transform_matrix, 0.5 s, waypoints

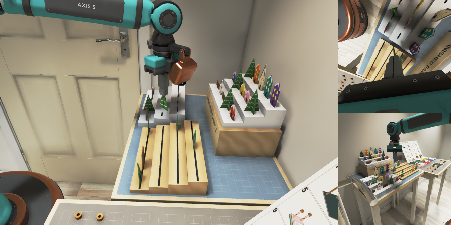R 619 366 156, 0 0 -100, 49 87 0, 1. Camera 837 -242 475, -26 81 -53, 95 32 2
matrix: -0.873 0.488 0.005 0.619 0.488 0.873 -0.004 0.366 -0.006 -0.001 -1.000 0.156; gripper: 0.001

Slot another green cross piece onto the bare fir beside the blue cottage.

matrix: -0.985 -0.171 -0.002 0.568 -0.171 0.985 -0.001 0.527 0.002 0.000 -1.000 0.173; gripper: 0.000
